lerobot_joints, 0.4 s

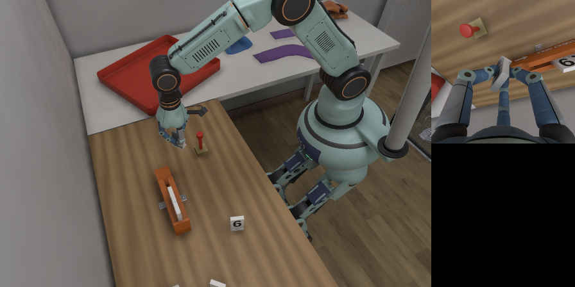R joints 7 24 87 1 59 -45, 515 -61 153, -1 -1 -100, 78 62 -1, 8, tips 0 -17 146, 7 6 145, -6 6 145. Torso joints 200. Base. Camera 635 603 879, -23 -62 -75, -92 38 -3
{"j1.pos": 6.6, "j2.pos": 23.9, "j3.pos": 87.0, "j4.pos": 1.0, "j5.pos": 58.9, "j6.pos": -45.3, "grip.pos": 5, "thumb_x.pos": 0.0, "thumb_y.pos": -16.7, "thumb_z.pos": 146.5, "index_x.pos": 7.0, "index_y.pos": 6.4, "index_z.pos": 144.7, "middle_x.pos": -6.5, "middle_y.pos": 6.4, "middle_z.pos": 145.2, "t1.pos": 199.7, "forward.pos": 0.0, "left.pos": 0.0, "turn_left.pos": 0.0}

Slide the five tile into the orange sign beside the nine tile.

{"j1.pos": 5.0, "j2.pos": 33.9, "j3.pos": 70.4, "j4.pos": 1.2, "j5.pos": 65.3, "j6.pos": -12.4, "grip.pos": 0, "thumb_x.pos": 0.0, "thumb_y.pos": -5.8, "thumb_z.pos": 141.5, "index_x.pos": -0.8, "index_y.pos": -0.5, "index_z.pos": 139.7, "middle_x.pos": 0.6, "middle_y.pos": -1.4, "middle_z.pos": 140.2, "t1.pos": 199.7, "forward.pos": -0.2, "left.pos": -0.1, "turn_left.pos": 0.0}
